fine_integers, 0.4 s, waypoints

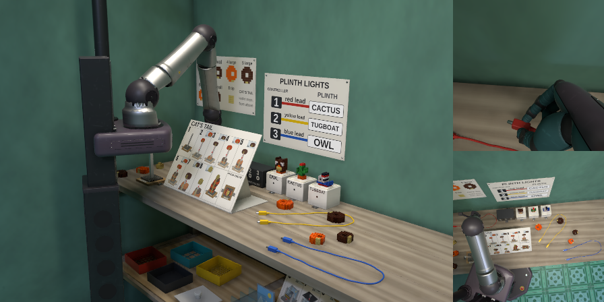R 416 404 93, -38 45 -81, 93 19 -33, 1, tips 16 35 124, 16 57 125, 6 45 63, -10 43 56, -22 42 51. Base. Camera -136 -1596 602, 29 93 -24, 95 -30 0
41615,40381,9342,-16822,-18656,-1165,100,1572,3474,12374,1609,5670,12492,634,4478,6298,-1035,4318,5621,-2202,4191,5113,0,0,0

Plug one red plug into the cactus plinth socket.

44210,29885,12568,-17891,-16587,-636,0,1882,5775,11470,1989,3409,11497,629,4478,6287,-1067,4265,5566,-2163,4192,5120,6,4,0
